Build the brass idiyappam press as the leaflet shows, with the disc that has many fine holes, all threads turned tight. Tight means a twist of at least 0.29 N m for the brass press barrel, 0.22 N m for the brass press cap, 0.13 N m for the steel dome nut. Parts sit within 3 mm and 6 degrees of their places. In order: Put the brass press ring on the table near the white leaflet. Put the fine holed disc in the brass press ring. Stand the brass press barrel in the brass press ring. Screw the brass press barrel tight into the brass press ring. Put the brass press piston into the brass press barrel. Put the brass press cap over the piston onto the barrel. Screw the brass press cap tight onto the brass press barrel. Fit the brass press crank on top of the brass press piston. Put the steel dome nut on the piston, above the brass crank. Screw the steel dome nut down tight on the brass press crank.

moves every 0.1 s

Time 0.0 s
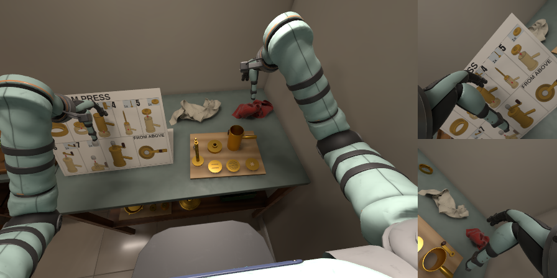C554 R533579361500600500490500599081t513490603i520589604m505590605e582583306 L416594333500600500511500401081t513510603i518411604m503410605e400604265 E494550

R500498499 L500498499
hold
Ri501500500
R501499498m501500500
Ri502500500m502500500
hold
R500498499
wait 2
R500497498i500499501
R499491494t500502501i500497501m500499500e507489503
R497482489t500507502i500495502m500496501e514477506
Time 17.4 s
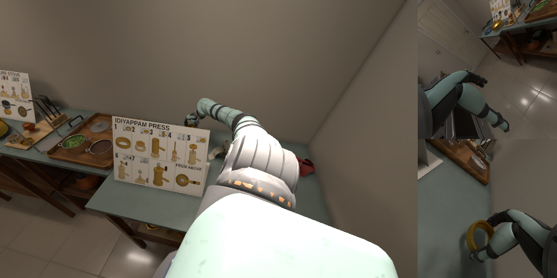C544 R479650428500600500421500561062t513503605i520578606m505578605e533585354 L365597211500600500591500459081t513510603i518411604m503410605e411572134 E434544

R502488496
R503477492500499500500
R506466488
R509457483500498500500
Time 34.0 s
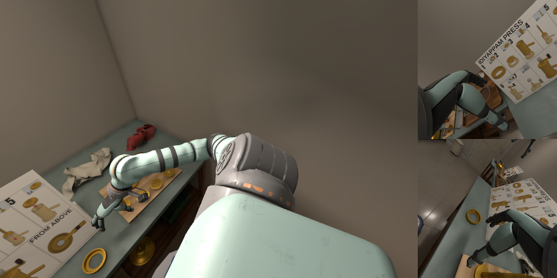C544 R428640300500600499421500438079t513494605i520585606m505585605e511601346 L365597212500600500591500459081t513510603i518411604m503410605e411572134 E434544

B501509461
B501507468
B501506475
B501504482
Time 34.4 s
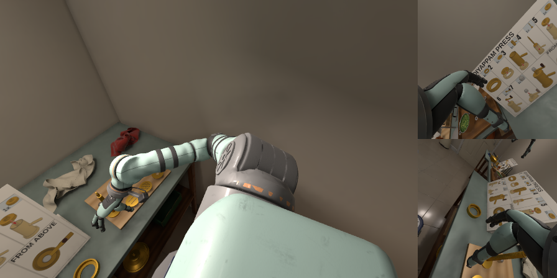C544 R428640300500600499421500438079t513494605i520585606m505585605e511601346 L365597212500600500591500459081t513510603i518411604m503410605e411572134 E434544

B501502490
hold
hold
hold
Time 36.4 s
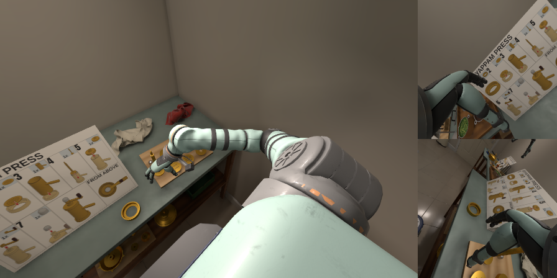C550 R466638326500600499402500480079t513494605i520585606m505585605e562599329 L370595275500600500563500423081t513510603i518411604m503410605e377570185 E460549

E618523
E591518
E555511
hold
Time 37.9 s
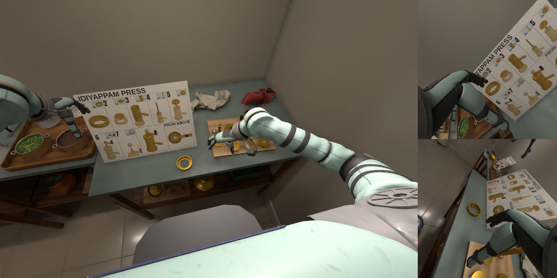C556 R513636332500600500404500527079t513494605i520585606m505585605e599597292 L404594330500600500521500402081t513510603i520411604m505410605e369568247 E487554

hold
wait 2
R502499500500501500500t500502500i500498500m500497500 L502500499t500499500i500501500m500501500
R505500502500502500500t500504500i500496500m500495500 L504503498500500498500
R512501506500506500500t500504500i500496500 L509511497501501495500
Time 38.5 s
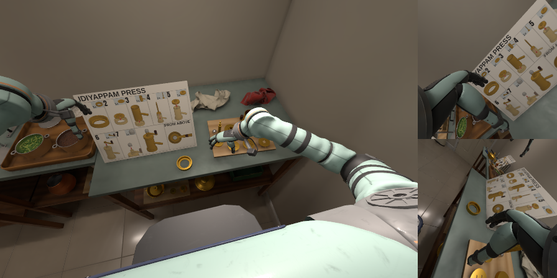C556 R514636333499600499405500530072t513497605i520582606m505582605e600597291 L405595330502600500521499402081t513509603i520412604m506411605e369569246 E487554

R520503511500511500500t500504500i500496500m500495500 L515519497502501493500
R532506518501520500500t500501500i500501500m501500500 L521528496503502487500
R542509524501529500500t500506501i500498500m500497500 L526536495504502482500
R546510526500535500500t500501500i500499500m500499500e510506476 L527539495504502480500
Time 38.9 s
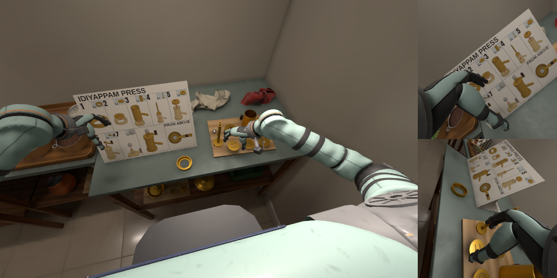C556 R529640342499600500421500561065t513501605i520580606m505579605e606597284 L416610328524597504518499402081t513509603i520412604m506411605e372580241 E487554

R546511527500536499500t500504500m500497500e505510478 L526538495504503479500
R542514524501532499500t500512500i499495501m500494500 L524536496504503479500
R535516521501525499500t500499500i500499500m501500500 L524536496504502478500
R522514513501515499500t500502500i500498500m500498500 L525538496504502478500e524533482
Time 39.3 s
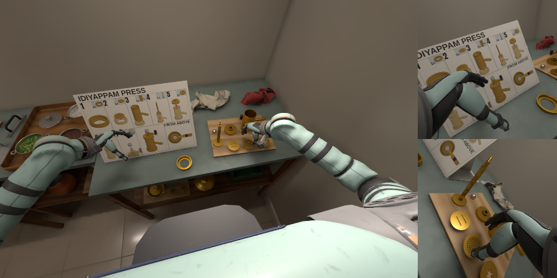C556 R546647352499600500453500588058t513506605i520577606m506575605e607600277 L428626327555583507514500401081t513509603i520412604m506411605e380596233 E487554

R510512505501507499500t500494499i500501499m500503500 L525540496503503479500e526531485
R504506501t500496499 L524540496503502482500
R501501500500501500500 L521538496503501485500
L513528497502501490500
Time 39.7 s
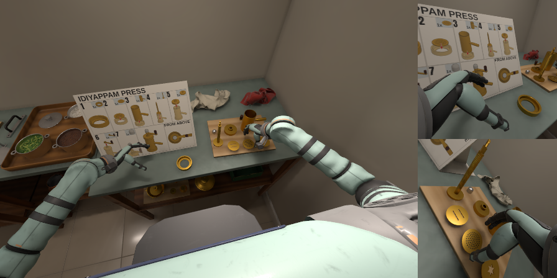C556 R548649353500600500457500590063t513502604i520577605m505577605e606602276 L438643326575566508511500401081t513509603i520412604m506411605e390608228 E487554

L506518498
L502508499500500499500
hold
hold
hold
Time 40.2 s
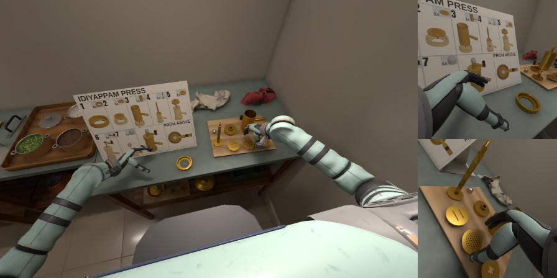C556 R548649353500600500457500590064t513501604i520577605m505577605e605602276 L439647326576564508511500401081t513509603i520412604m506411605e393610228 E487554

hold
hold
hold
L500497499
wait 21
R500499499
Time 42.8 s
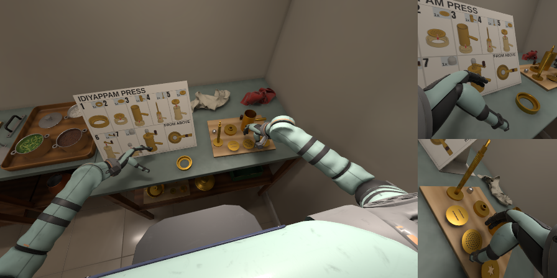C556 R548649353500600500457500590064t513501604i520577605m505577605e605602276 L439646326576564508511500401081t513509603i520412604m506411605e393610228 E487554

R500502499
R499506499
R499511499
R499516499
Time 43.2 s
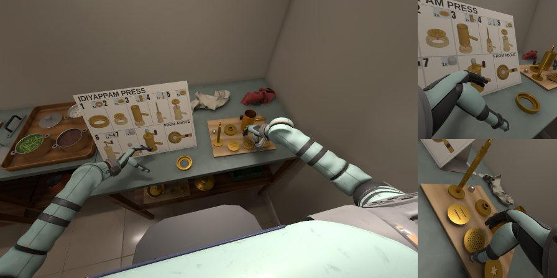C556 R547653353500600500457500590064t513501604i520577605m505578605e604603275 L439646326576564508511500401081t513509603i520412604m506411605e393610228 E487554

R500517499
R500516499
R500511499
R500505499
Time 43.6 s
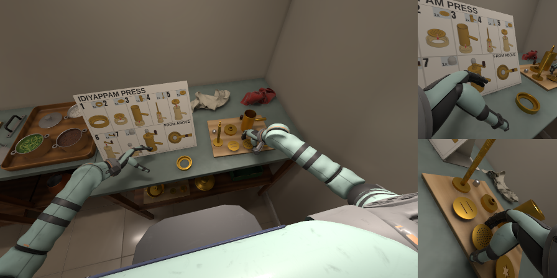C556 R547660353500600500457500590063t513501604i520577605m506577605e602605274 L439646326576564508511500401081t513509603i520412604m506411605e393610228 E487554

R501502498500500499500
L500499499
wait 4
Rm500500501
hold
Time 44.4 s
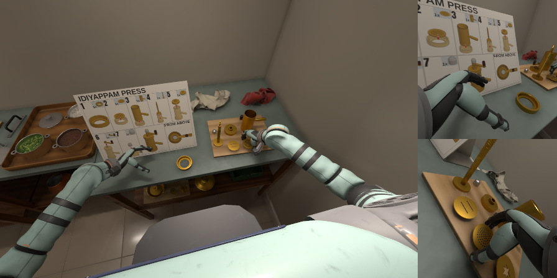C556 R547660353500600501457499590064t513501604i520577605m505578605e602606274 L439647326576564508511500401081t513509603i520412604m506411605e393610228 E487554

R501498499
R501495499
R500495500
hold
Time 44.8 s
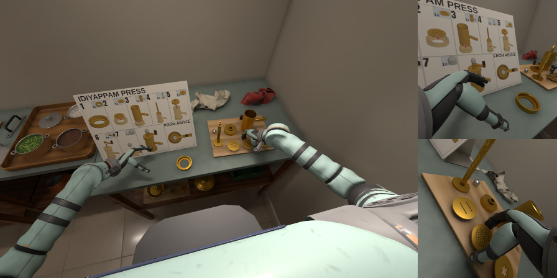C556 R547659353500600500457500590064t513501604i520577605m505578606e602605274 L439647326576564508511500401081t513509603i520412604m506411605e393610228 E487554

hold
hold
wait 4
Rt500505500i500495500m500496500 L500498499
Rt500506500
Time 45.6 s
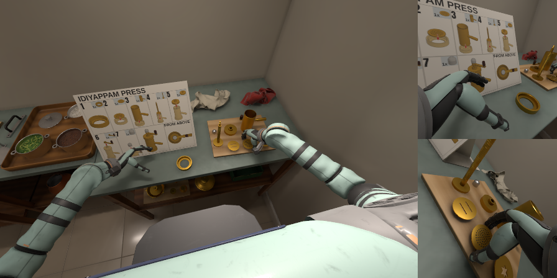C556 R547659353500600500457500590062t513502604i520576605m505577606e602605274 L439646326576564508511500401081t513509603i520412604m506411605e393609228 E487554

Ri500495500m500495499
Rt500504500i500496500m500495500
Rt500504500i500498500m500498500
Rt500504500i500498500
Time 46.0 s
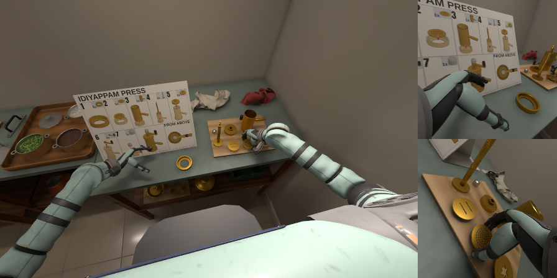C556 R547659353500600500457500590052t513507604i520571605m505572605e602605275 L439646326576564508511500401081t513509603i520412604m506411605e393609228 E487554

Rt500504500i500498500m500499500
hold
Ri500497500
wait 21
Rt501504500
hold
hold
hold
hold
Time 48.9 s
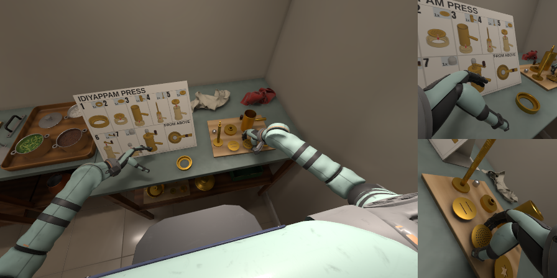C556 R547659353500600500457500590051t513508604i520571605m505572605e602605275 L439646326576564508511500401081t513509603i520412604m506411605e393609228 E487554

hold
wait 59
R500495499500499500500
R500492498500498500500
R499487497500495500500
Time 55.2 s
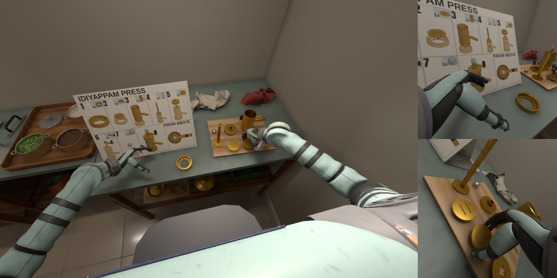C556 R547657353500600500455500589051t513508604i520571605m505572605e603604275 L439646326576564508511500401081t513509603i520412604m506411605e393609228 E487554

R496483495500491500500
R489484492500482500500
R481489489500472501500
R475493487500467501500
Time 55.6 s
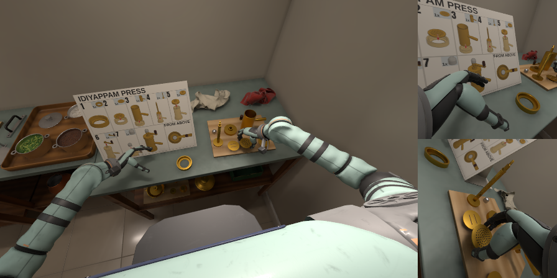C556 R541652349500600500428500570051t513508604i520571605m505572605e607598280 L439646326576564508511500401081t513509603i520412604m506411605e393609228 E487554

R471495486500466500500
R470496486500465500500e490494522
R469496486499466501500
R465497486499473501500
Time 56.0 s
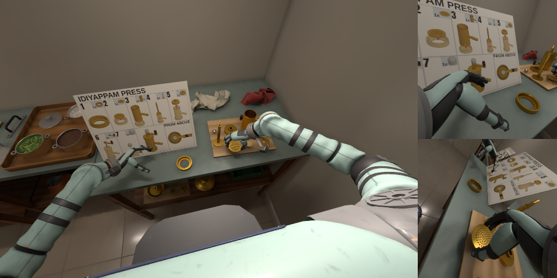C556 R527651343500600500404500526051t513508604i520571605m505572605e604595289 L439647326576564508511500401081t513509603i520412604m506411605e393610228 E487554

R461498486500480500500
R457498487500487500500
R455498488500492500500
R454498489500494500500
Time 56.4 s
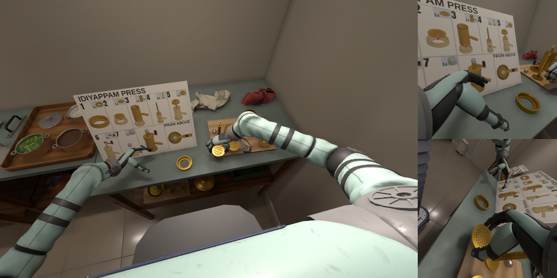C556 R508651338501600501400501508051t513508604i520571605m505572605e593598297 L439647325576564508511500401081t513509603i520412604m506411605e393610227 E487554

R454498489500494501500
R454499489500494501500
R455500489500494500500
R459502489500496500500e465509505
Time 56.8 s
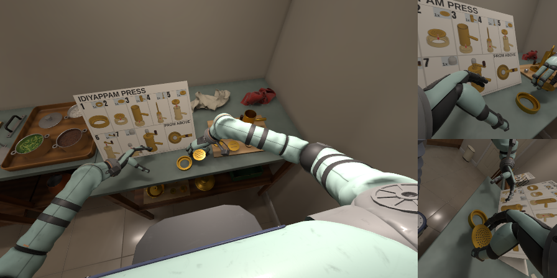C556 R488651334501600500400501499051t513508604i520571605m505572605e577601303 L439647325576564508511500401081t513509603i520412604m506411605e393610227 E487554

R464504490500498501500
R470505491500499501500
R476505492
R484504495
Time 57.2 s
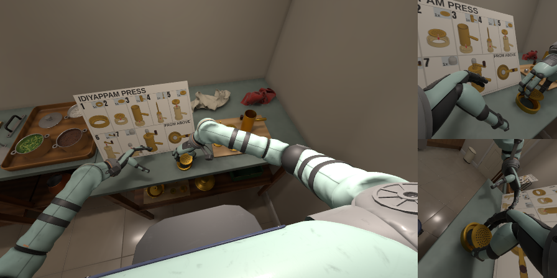C556 R475654330500600500400500498051t513508604i520571605m505572605e565604303 L439647325576564508511500401081t513509603i520412604m506411605e393609227 E487554

R491502497
R497500498
R500499499
hold
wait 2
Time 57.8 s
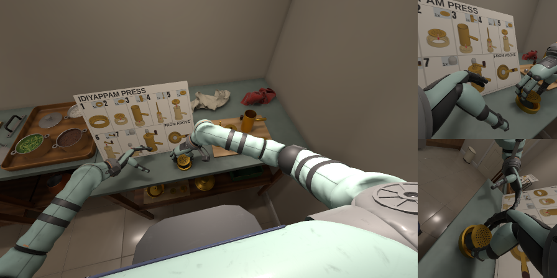C556 R473655330500600500400500498051t513508604i520571605m505572605e563605303 L439647325576564508511500401081t513509603i520412604m506411605e393609227 E487554

hold
hold
R502499499
Rt499504500
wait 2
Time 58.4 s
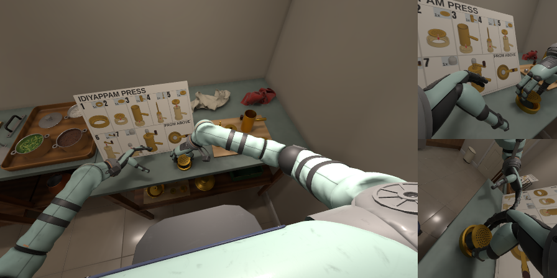C556 R474655330500600500400500498051t512508604i520571605m505572606e563605303 L439647325576564508511500401081t513509603i520412604m506411605e393609227 E487554

hold
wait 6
Rt501504500m500498499
hold
hold
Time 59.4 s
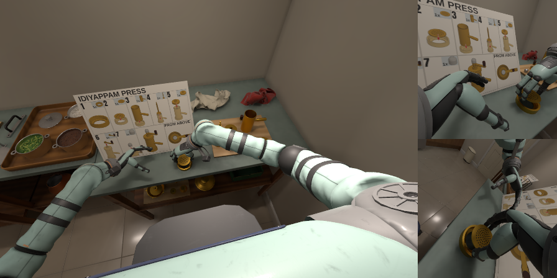C556 R474655330500600500400500498051t512508604i520571605m505572605e563605303 L439647325576564508511500401081t513509603i520412604m506411605e393609227 E487554

hold
hold
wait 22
Rt502504500
hold
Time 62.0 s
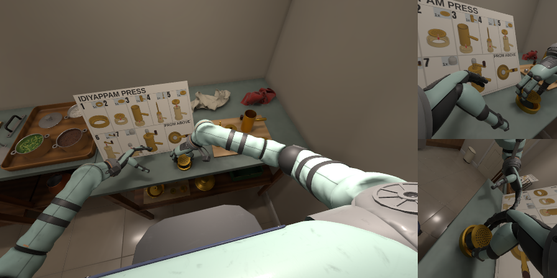C556 R474655330500600500400500498051t513508604i520571605m505571605e563605303 L439647325576564508511500401081t513509603i520412604m506411605e393609227 E487554

hold
hold
hold
R501500499
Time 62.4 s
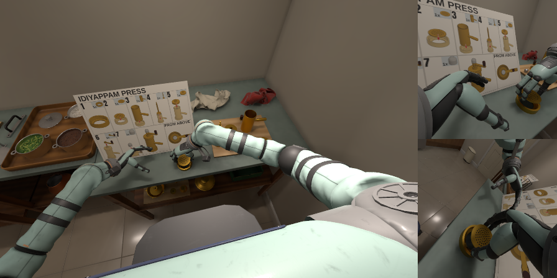C556 R474655330500600500400500498051t514508604i520571605m505571605e563605303 L439647325576564508511500401081t513509603i520412604m506411605e393609227 E487554

R501502499t499504500m500499500
R501505499499500500500
R500507498
R500506499
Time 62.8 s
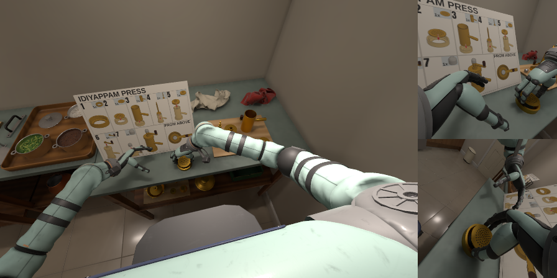C556 R473658330500600499400500498051t513508604i520571605m505572605e562606302 L439647325576564508511500401081t513509603i520412604m506411605e393609227 E487554

R501503500
R501500499
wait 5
Rt500503500
Rt500501500i500499500m500499500
Rt500499500i500501500m500501500
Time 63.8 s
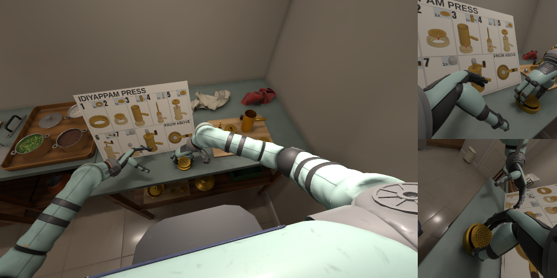C556 R473659330500600499400500498051t513507604i520571605m505572605e562606302 L439647325576564508511500401081t513509603i520412604m506411605e393609227 E487554

hold
Rt500498500i500502500m500502500
Rt500498500i500503500m500503500
Rt500496500i500504500m500505500
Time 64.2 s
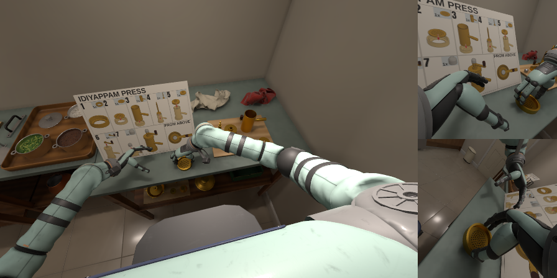C556 R473659330500600499400500498055t513506604i520573605m505573605e562606302 L439647325576564508511500401081t513509603i520412604m506411605e393609227 E487554

Rt500495500i500505500m500505500
Ri500503500m500503500
Rt500498500
hold
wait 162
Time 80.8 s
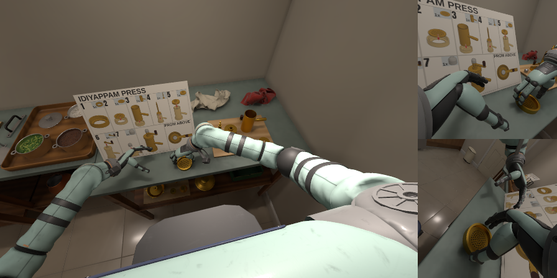C556 R473659330500600499400500498064t513501604i520577605m505578605e562606302 L439647325576564508511500401081t513509603i520412604m506411605e393609227 E487554

R501496499t500497500i500503500m500503500
R503493499
R511488500500499500500
R522485500
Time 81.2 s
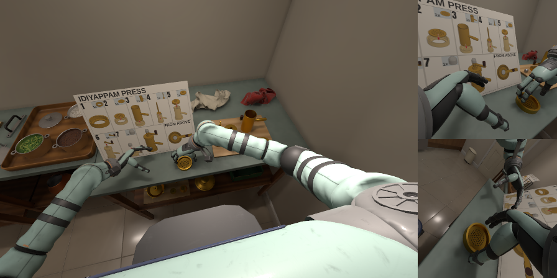C556 R477655330500600499400500497069t513498604i520580605m505580605e564605302 L439647325576564508511500401081t513509603i520412604m506411605e393609227 E487554

R537482501
R550481501500499500500
R555482500500498500500
R556483501500498500500e546485491
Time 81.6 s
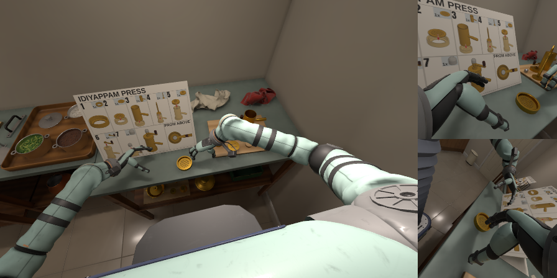C556 R498648330500600500400500495070t513498604i520580605m505580605e583600301 L439647325576564508511500401081t513509603i520412604m506411605e393609227 E487554

R556483502500498500500e544483489
R554483504499498500500e541479489
R552482511499497499500e534476492
R549481520
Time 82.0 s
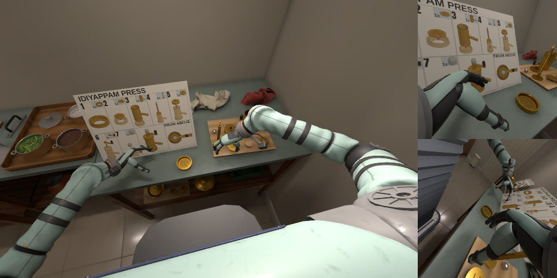C556 R521640334500600500400500492070t513498604i520580605m505580605e601592296 L439646326576564508511500401081t513509603i520412604m506411605e393610228 E487554

R543481531500498500500
R535481539500498500500
R529482545500498499500
R525482548500498499500
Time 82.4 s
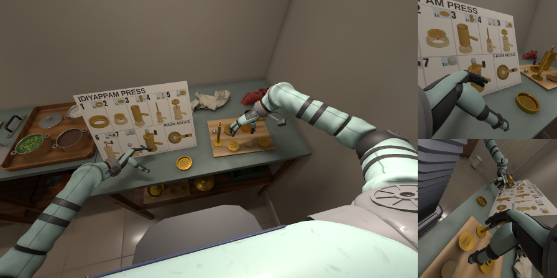C556 R536633353500600499401500489070t513498604i520580605m505580605e604583300 L439647326576564508511500401081t513509603i520412604m506411605e393610228 E487554

R523483548501498500500
R522484547501498500500
R521487544
R519493539501499499500
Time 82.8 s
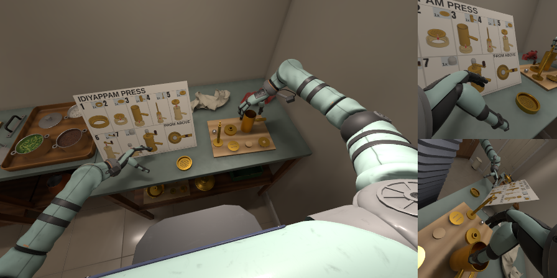C556 R546627373499600500401499486070t513498604i520580605m505580605e595578310 L439647325576564508511500401081t513509603i520412604m506411605e393610227 E487554

R512501526
R506506512
R502505503
hold
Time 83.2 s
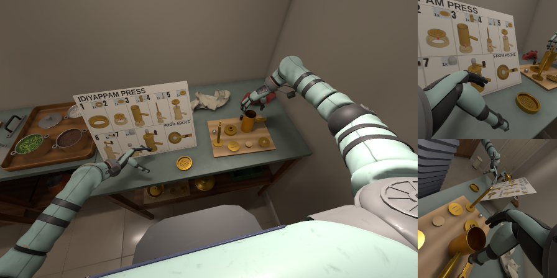C556 R549629378499600500401499486070t513498604i520580605m505580605e588576315 L439647325576564508511500401081t513509603i520412604m506411605e393609227 E487554

hold
hold
hold
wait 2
R499498498
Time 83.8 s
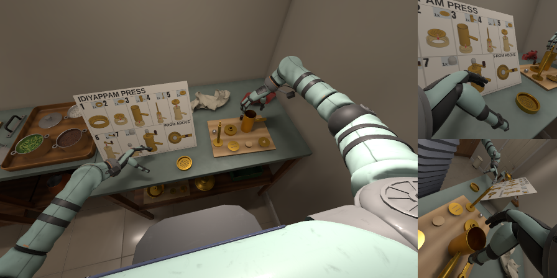C556 R549629378500600500401500486070t513498604i520580605m505580605e588576315 L439647325576564508511500401081t513509603i520412604m506411605e393609227 E487554

hold
hold
hold
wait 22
R499503499
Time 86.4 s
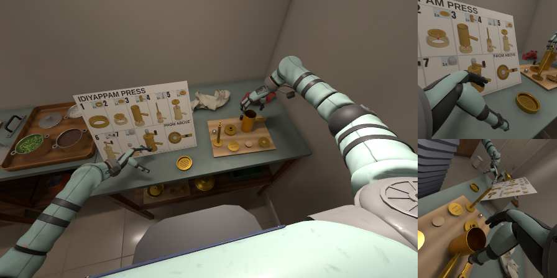C556 R549629378500600500401500486070t513498604i520580605m505580605e588576315 L439647325576564508511500401081t513509603i520412604m506411605e393609227 E487554

R499508499
R499513499
R499516498
R499513498
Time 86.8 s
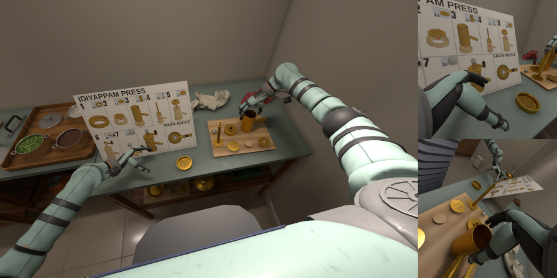C556 R548636378500600500401500486070t513498604i520580605m505580605e586579315 L439647325576564508511500401081t513509603i520412604m506411605e393609227 E487554

R500507499
R500502499
hold
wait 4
Rt500505500i500495500m500494500
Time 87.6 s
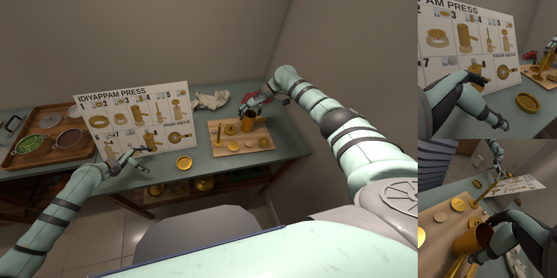C556 R548637378500600500401500486069t513498604i520580605m505580605e585580315 L439647325576564508511500401081t513509603i520412604m506411605e393609227 E487554

hold
Rt500505500i500495500m500494500
Rt500505500i500495500m500495501
Rt500505500i500495500m500495500
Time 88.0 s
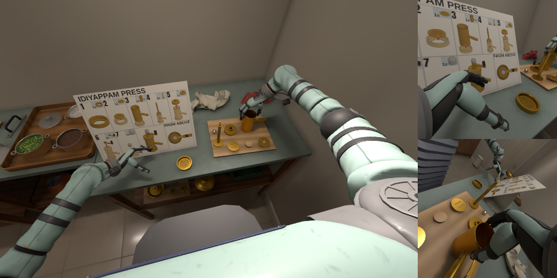C556 R548637378500600500401500486056t513505605i520573605m505573605e585580315 L439647325576564508511500401081t513509603i520412604m506411605e393609227 E487554

Rt500505500i500495500m500495500
Rt500505500i500495500m500498500
Rt500506500i500498500m500498500
Rt500513499i499495500m500494499
Rt501520498i499491499m500490498
hold
Rt501520497i499488499m500489498
hold
Ri499489499
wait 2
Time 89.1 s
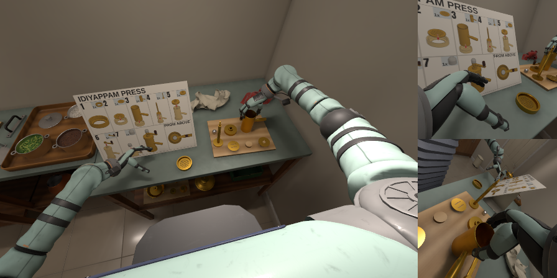C556 R548637378500600500401500486049t513508604i520571605m505570605e585580315 L439647325576564508511500401081t513509603i520412604m506411605e393609227 E487554

hold
hold
hold
hold
hold
hold
hold
Rt502520497
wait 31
Rt503520497i498489499
hold
